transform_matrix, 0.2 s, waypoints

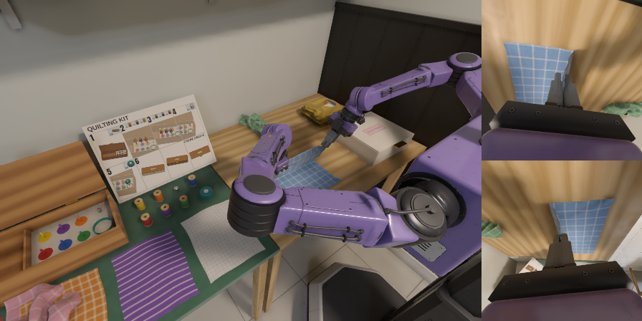R 466 -34 123, 17 41 -90, -98 0 -19, 2. L 478 223 85, 15 -13 -98, 99 0 15, 6. Base. Camera 11 646 717, 63 -39 -67, -54 -84 -2
right matrix: 0.073 -0.983 0.171 0.466 -0.914 0.003 0.406 -0.034 -0.400 -0.185 -0.898 0.123; gripper: 0.002
left matrix: 0.020 0.989 0.150 0.478 0.991 0.000 -0.135 0.223 -0.133 0.151 -0.980 0.085; gripper: 0.006
base: 0.000 0.000 0.000

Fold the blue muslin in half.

right matrix: 0.113 -0.959 0.258 0.440 -0.915 0.001 0.404 -0.034 -0.388 -0.282 -0.878 0.110; gripper: 0.003
left matrix: 0.033 0.969 0.246 0.458 0.991 0.002 -0.137 0.223 -0.133 0.249 -0.959 0.077; gripper: 0.004
